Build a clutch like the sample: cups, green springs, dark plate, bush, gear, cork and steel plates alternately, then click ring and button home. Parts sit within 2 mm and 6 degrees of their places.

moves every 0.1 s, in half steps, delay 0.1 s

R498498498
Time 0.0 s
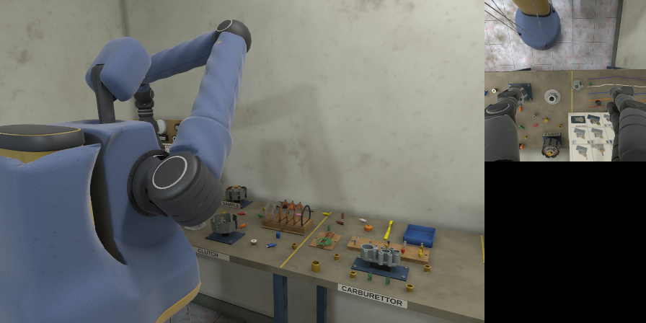C513 R402571604500600499419501558152t500408677i515590678m485590678e492464543

R498496498
R498490498e502494502
R500482498e502486502
R500476498e502478502
R498470498e502474502
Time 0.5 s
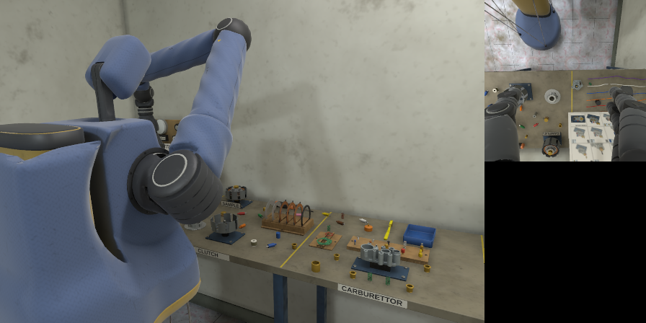C513 R402569604500600499419501558152t500408677i515590678m485590678e492462543

R498462498e502466502
R498456498e500460500
R498448498e500458498
R498450498e500460498
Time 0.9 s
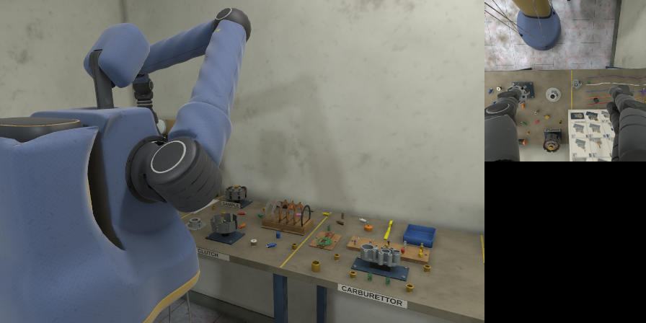C513 R402561604500600499419501558152t500408677i515590678m485590678e492454543

R500458498e502462500
R500462498e502464502
R498458498e502464502
R498458498e502464502
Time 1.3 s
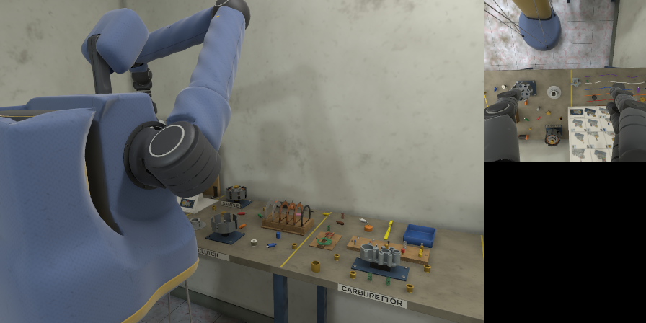C513 R402552604500600499419501558152t500408677i515590678m485590678e492445543

R498460498e502462502
R498458498e502462502
R498458498e502462502
R498456498e502462502
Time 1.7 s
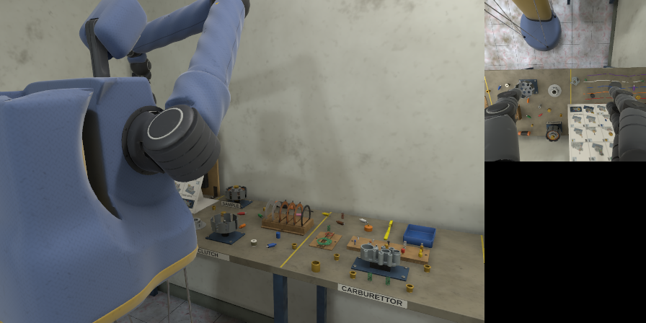C513 R402543604500600499419501558152t500408677i515590678m485590678e492436543

R500458498e502462502
R500456498e502460500
R498458498e500462500
R498462498e502464502
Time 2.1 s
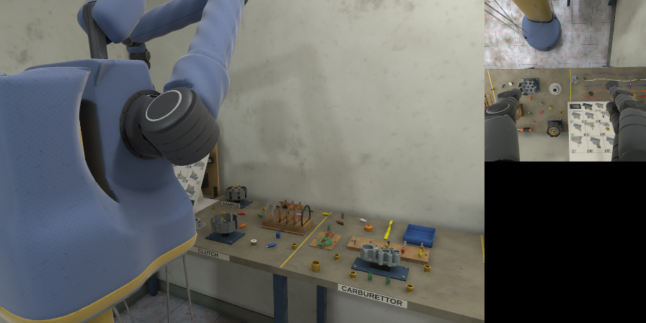C513 R403534604500600499419501558152t500408677i515590678m485590678e492427543

R498460498e502464502
R498458498e502462502
R498458498e502462502
R498458498e502462502
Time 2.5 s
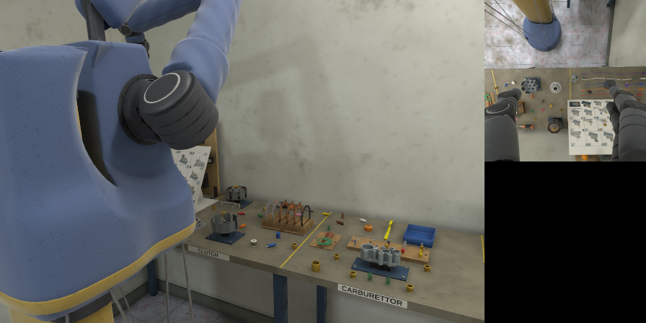C513 R402525604500600499419501558152t500408677i515590678m485590678e492419543

R498458498e502462502
R498456498e502462502
R498458498e502462502
R498460498e502462502
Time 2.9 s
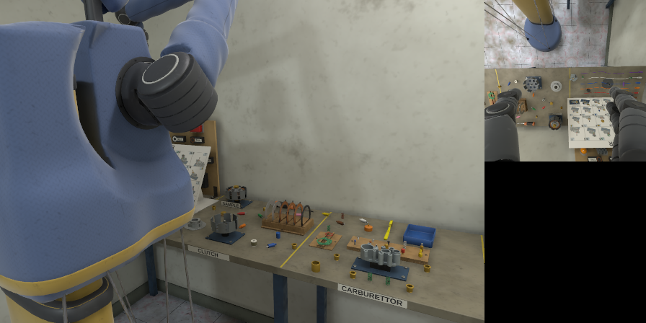C513 R402516604500600499419501558152t500408677i515590678m485590678e492410543

R498458496e502462502
R498456496e502460500
R500458498e502462500
R500460498e502464502
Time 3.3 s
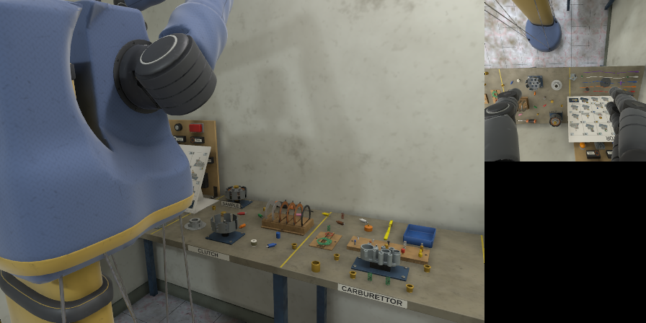C513 R402507604500600499419501558152t500408677i515590678m485590678e492401543

R498460498e502464502
R498458498e502462502
R498458498e502462502
R498458498e502462502
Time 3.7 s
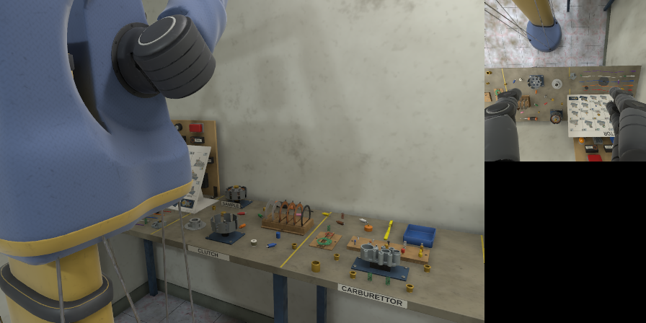C513 R402499604500600499419501558152t500408677i515590678m485590678e492392543

R498462498e502464504
R498468498e502466506
R498476496e502476504
R498484496e502486502
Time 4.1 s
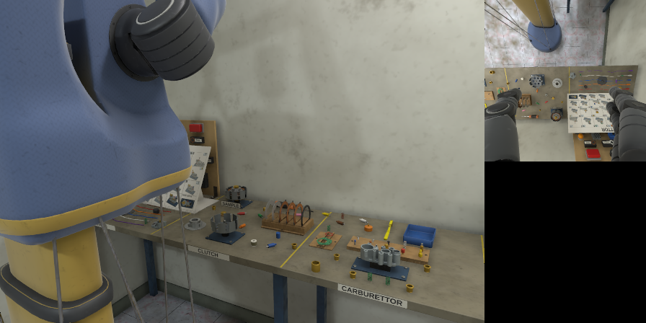C513 R402491604500600499419501558152t500408677i515590678m485590678e492384543

R498492498
hold
hold
hold
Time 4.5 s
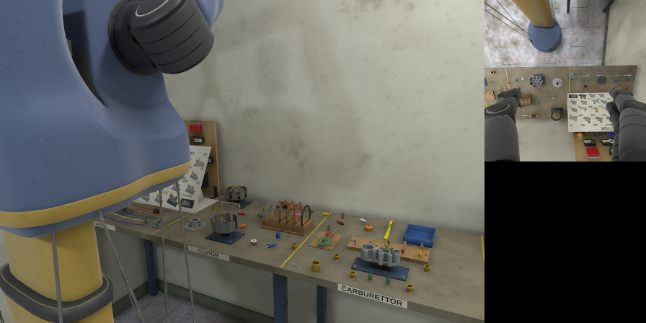C513 R402489604500600499419501558152t500408677i515590678m485590678e492382543

B500500502
B500502509
B499504521
B499505533
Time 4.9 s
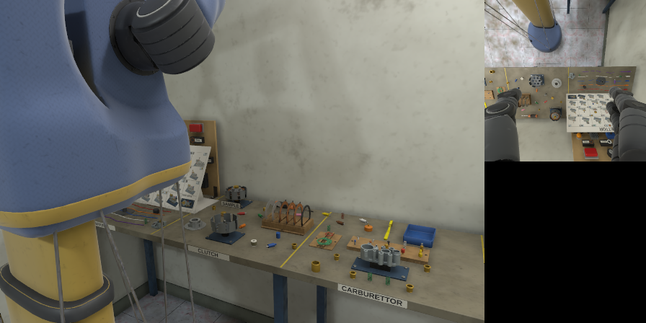C513 R400489604500600499418500557152t500408677i515590678m485590678e491382545

R492498500 B499507544
B498509554
B498511563
B498512570
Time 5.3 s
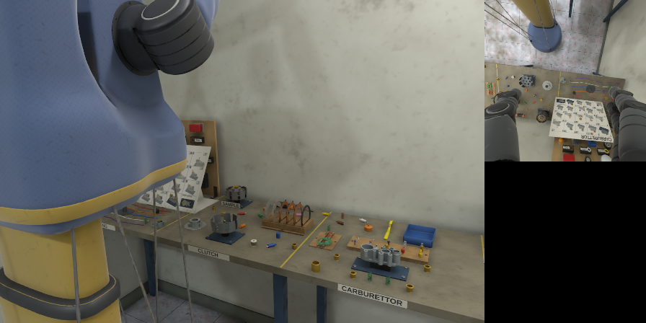C513 R375489603500600499410500544152t500408677i515590678m485590678e476382556

B497512574
B497513575
B497513576
B497513575
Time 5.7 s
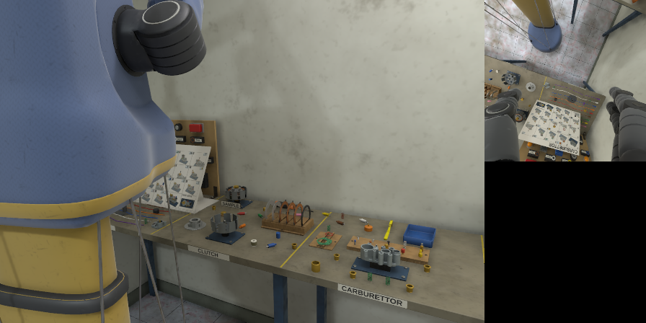C513 R338489594501600499403501523152t500408677i515590678m485590678e448381570

B497512571
B498511565
B498509558
B498508549
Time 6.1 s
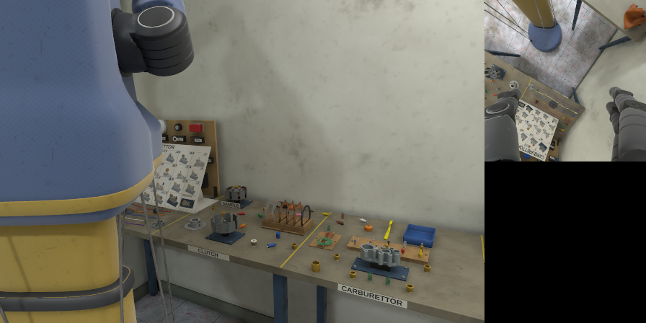C513 R306489579501600499400501503152t500408677i515590678m485590678e418381578

B499507537
B499505525
B499502513
hold
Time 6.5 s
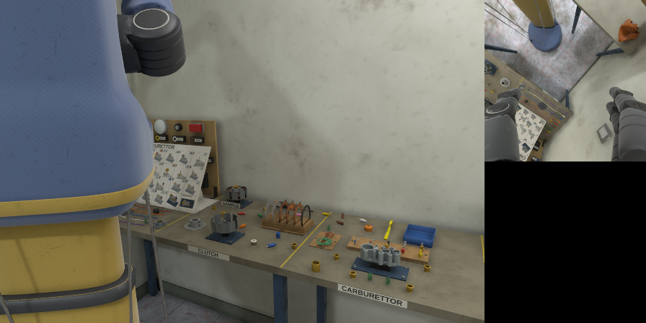C513 R292489569501600500400501492152t500408677i515590678m485590678e401381580

hold
hold
hold
hold
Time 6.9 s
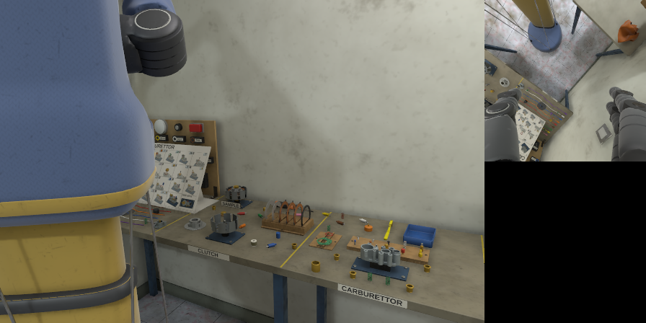C513 R293489569501600499400501492152t500408677i515590678m485590678e400382580

R502500498
R530506503500502500500e530482499
R562514507498504500500e560478505
R590516512498506502500e584496527
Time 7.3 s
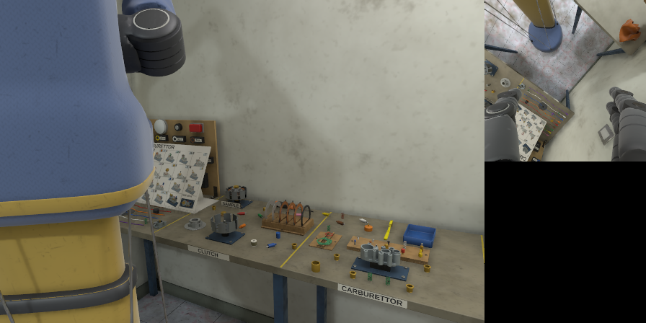C513 R297490570501600499400501493152t500408677i515590678m485590678e403380580

R604522516498508502500e595512542
R606524518496508500500e599516542
R604526516496508500500e597520538
R602524514498508500500e599520532
